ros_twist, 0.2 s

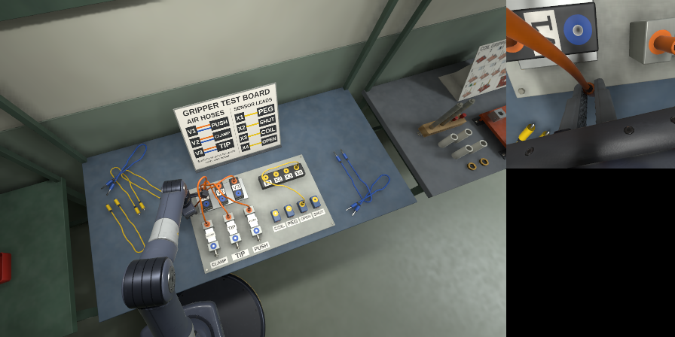R 511 -123 55, -9 -4 -100, -98 -19 10, 13. Base. Camera 210 -249 1086, 35 -16 -92, -34 -94 3

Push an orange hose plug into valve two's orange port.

twist: {linear: {x: 0.025, y: -0.009, z: 0.163}, angular: {x: -0.03, y: 0.00, z: -0.05}}
gripper: {position: 0.000}
cmd_vel: {linear: {x: 0.000, y: 0.000}, angular: {z: 0.00}}
